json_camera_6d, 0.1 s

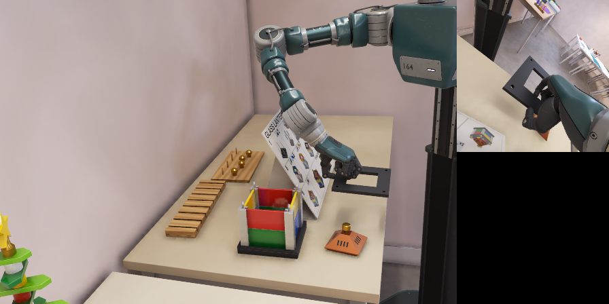R 315 80 1344, 10 93 35, 96 0 -29, 16, tips 19 25 107, 17 68 108, 6 45 63, -10 43 56, -22 42 51. Base. Camera 714, -9 -93 -36
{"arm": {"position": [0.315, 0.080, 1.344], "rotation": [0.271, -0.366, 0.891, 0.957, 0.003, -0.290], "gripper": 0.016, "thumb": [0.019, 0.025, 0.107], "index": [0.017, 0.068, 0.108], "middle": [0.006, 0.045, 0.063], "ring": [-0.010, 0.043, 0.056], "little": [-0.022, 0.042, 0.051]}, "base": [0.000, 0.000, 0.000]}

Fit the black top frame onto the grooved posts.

{"arm": {"position": [0.306, 0.071, 1.335], "rotation": [0.489, -0.351, 0.798, 0.865, 0.078, -0.496], "gripper": 0.001, "thumb": [0.021, 0.046, 0.098], "index": [0.021, 0.048, 0.097], "middle": [0.006, 0.045, 0.063], "ring": [-0.010, 0.043, 0.056], "little": [-0.021, 0.042, 0.051]}, "base": [0.000, 0.000, 0.000]}
